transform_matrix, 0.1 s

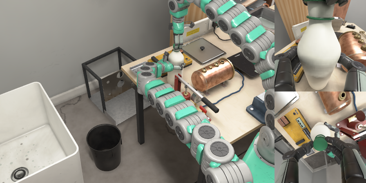R 691 -479 250, 0 0 -100, -66 75 0, 27, tips 0 -24 145, 12 20 146, -12 21 146. L 687 -485 141, -11 -95 -28, -99 12 -1, 72, tips 0 42 145, 12 -46 146, -12 -48 147. Camera 28 722 1176, 46 -58 -68, -81 -59 -4
right matrix: -0.748 -0.664 -0.001 0.691 -0.664 0.748 -0.002 -0.479 0.002 -0.001 -1.000 0.250; gripper: 0.027; thumb: 0.000 -0.024 0.145; index: 0.012 0.020 0.146; middle: -0.012 0.021 0.146
left matrix: -0.040 -0.993 -0.110 0.687 -0.277 0.117 -0.954 -0.485 0.960 -0.007 -0.280 0.141; gripper: 0.072; thumb: 0.000 0.042 0.145; index: 0.012 -0.046 0.146; middle: -0.012 -0.048 0.147

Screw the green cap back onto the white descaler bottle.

right matrix: -0.748 -0.664 -0.002 0.690 -0.664 0.748 -0.002 -0.479 0.003 0.000 -1.000 0.245; gripper: 0.012; thumb: 0.000 0.003 0.134; index: 0.012 -0.002 0.137; middle: -0.012 0.001 0.138
left matrix: -0.041 -0.993 -0.110 0.687 -0.279 0.117 -0.953 -0.485 0.959 -0.008 -0.282 0.139; gripper: 0.057; thumb: 0.000 0.000 0.132; index: 0.012 -0.010 0.139; middle: -0.012 -0.011 0.140
